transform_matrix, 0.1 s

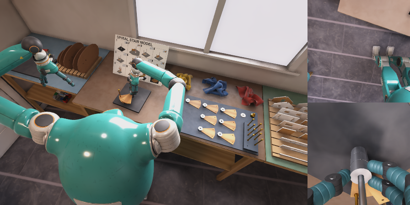R 496 -10 74, -14 23 -96, -90 -43 3, 20, tips 0 -18 145, 12 19 146, -12 19 147. L 321 331 326, 0 0 -100, 0 -100 0, 126, tips 0 75 145, 12 -74 147, -12 -74 147. Base. Camera -240 -209 992, 57 3 -82, 6 -100 0
right matrix: 0.403 -0.904 -0.143 0.496 -0.874 -0.427 0.234 -0.010 -0.273 0.030 -0.962 0.074; gripper: 0.020; thumb: 0.000 -0.018 0.145; index: 0.012 0.019 0.146; middle: -0.012 0.019 0.147
left matrix: 1.000 0.000 0.000 0.321 0.000 -1.000 0.004 0.331 0.000 -0.004 -1.000 0.326; gripper: 0.126; thumb: 0.000 0.075 0.145; index: 0.012 -0.074 0.147; middle: -0.012 -0.074 0.147
base: 0.000 0.000 0.000

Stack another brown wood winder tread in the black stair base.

right matrix: 0.403 -0.904 -0.143 0.496 -0.873 -0.427 0.236 -0.010 -0.274 0.030 -0.961 0.074; gripper: 0.025; thumb: 0.000 -0.021 0.145; index: 0.012 0.022 0.146; middle: -0.012 0.022 0.147
